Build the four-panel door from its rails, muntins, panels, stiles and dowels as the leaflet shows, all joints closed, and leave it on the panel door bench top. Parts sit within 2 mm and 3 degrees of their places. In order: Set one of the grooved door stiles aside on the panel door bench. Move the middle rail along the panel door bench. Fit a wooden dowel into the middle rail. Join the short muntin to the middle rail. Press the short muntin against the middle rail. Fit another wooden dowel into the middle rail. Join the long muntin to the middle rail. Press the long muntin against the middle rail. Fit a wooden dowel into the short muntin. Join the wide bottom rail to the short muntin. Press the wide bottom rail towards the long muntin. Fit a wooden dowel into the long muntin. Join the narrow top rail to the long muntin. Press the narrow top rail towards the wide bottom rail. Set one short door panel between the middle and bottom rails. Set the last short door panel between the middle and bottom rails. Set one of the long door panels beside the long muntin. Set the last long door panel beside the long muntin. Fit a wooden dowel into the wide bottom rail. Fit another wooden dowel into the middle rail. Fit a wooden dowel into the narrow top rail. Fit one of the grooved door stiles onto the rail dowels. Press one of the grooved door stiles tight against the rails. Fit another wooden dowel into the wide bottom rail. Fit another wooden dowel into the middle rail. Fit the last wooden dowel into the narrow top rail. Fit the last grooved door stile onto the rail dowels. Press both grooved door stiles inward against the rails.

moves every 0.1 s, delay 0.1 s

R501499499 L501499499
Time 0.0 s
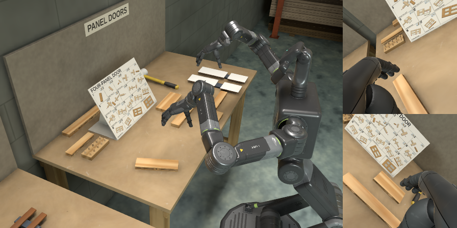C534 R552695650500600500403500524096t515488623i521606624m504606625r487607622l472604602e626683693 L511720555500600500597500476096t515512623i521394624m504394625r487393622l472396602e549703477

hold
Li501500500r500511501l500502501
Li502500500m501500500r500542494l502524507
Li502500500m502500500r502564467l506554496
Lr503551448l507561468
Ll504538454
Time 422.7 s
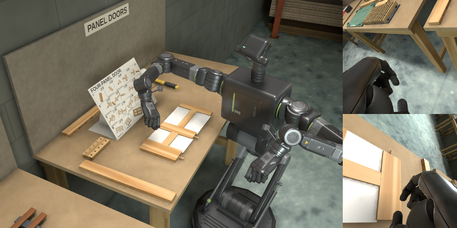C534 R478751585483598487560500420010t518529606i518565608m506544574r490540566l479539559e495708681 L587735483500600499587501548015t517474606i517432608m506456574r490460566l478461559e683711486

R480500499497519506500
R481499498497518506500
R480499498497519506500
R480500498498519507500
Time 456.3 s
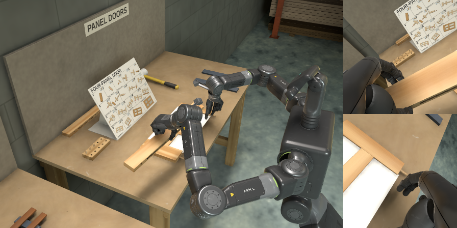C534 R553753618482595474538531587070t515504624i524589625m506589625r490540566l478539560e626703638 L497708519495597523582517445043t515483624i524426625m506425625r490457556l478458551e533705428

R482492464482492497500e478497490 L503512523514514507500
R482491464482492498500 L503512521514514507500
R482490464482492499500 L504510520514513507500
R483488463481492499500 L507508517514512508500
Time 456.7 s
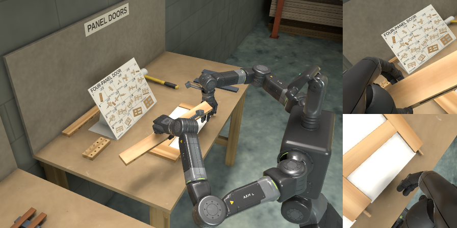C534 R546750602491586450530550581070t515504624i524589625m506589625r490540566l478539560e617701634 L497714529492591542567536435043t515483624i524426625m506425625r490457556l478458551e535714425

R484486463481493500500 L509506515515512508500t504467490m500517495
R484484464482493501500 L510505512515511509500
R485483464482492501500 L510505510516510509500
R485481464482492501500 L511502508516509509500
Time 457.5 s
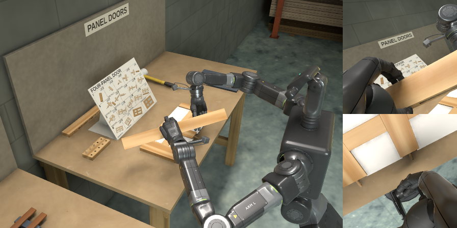C534 R533735571506549413514586550070t515504624i524589625m506589625r490540566l478539560e602705624 L505717539488562577535575444043t515483624i524426625m507425625r490457556l478458551e541728418

R490478473484495503500 L514497496515504509500e512524496
R490477474483495503500 L514496495515503508500e518551508
R490476474482494504500 L515497493516503508500e528573521
R490474473482495504500 L515496489517502509500e537578529
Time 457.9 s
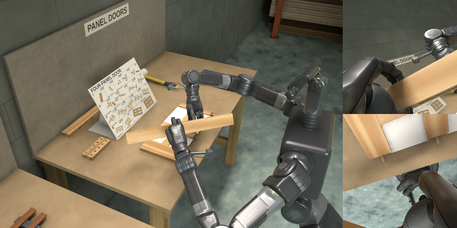C534 R528724558513525404507596526070t515504624i524589625m506589625r490540566l478539560e595707617 L511716537486540591520591463043t515483624i524426625m507425625r490457556l478458551e550747419

R490472474482495505500 L516495485518501510500e543573536
R492475477484496504500 L518495483518501510500
R494479482486497504500 L518494481518500510500
R497486489491498502500 L516494482516500508500
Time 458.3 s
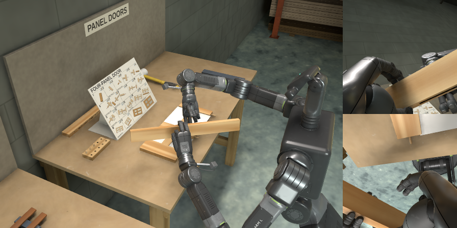C534 R525713548518504402501600504070t515504624i524589625m506589625r490540566l478539560e590709611 L517713530483514597507599487043t515483624i524426625m507425625r490457556l478458551e568773433

R499493496 L514495485513500506500t505467491
L510496490509500504500
L506497496
L503498500
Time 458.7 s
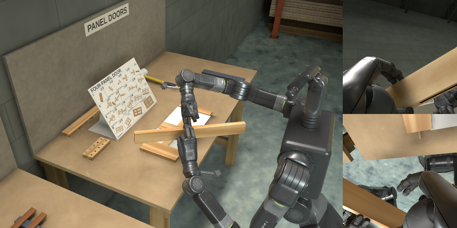C534 R524711547519500402501600501070t515504624i524589625m506589625r490540566l478539560e589709610 L520712525481500598501600500043t516483624i524426625m507425625r490457556l478458551e577781441

R501499500 L502498501500500501500
hold
hold
hold
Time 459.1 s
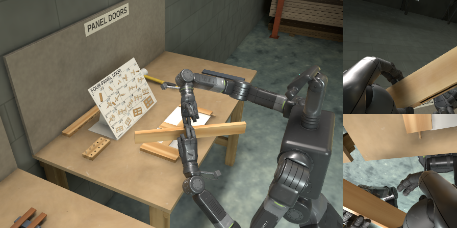C534 R524712547519500402501600501070t515504624i524589625m506589625r490540566l478539560e589709610 L520712525481500598500600500043t516483624i524426625m507425625r490457556l478458551e578781442

hold
R502499501 L502498501
R502499502 L503497501
hold
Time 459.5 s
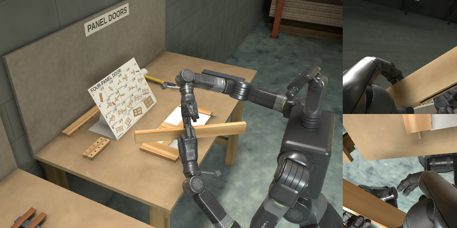C534 R524712547519501402501600501070t515504624i524589625m506589625r490540566l478539560e589709610 L521711526481500598500600500043t516483624i524426625m507425625r490457556l478458551e578781442

R502499501499500501500
Lt502467491m499516495
hold
R501498499
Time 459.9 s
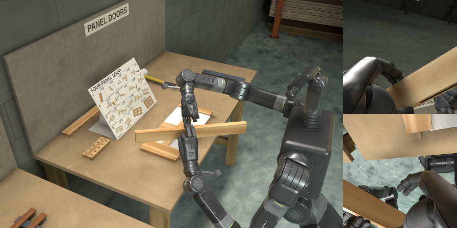C534 R524712547519500402500600500070t515504624i524589625m506589625r490540566l478539560e590709611 L521711526481500598500600500043t516483624i524426625m507425625r490457556l478458551e578781442

R502499494
R502499487500499501500
R503500481500499502500
R503500477499499502500
